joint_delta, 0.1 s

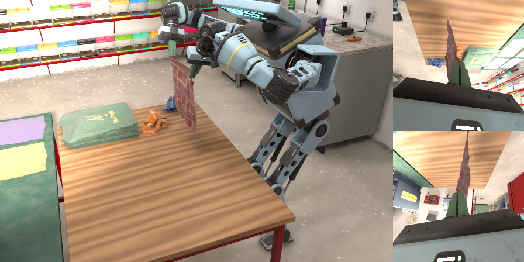R joints 132 50 -83 102 118 -66 -42, 522 -131 1163, 21 64 -74, -96 0 -27, 2. L joints 124 40 -67 100 101 -87 -30, 522 125 1157, 23 -42 -88, 97 -1 25, 2. Torso joints 417. Base. Camera 990 1401 1693, -30 -81 -50, -93 36 -2

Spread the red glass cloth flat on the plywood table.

R501499500500500499502498 L500502501502500501500498 B499517500
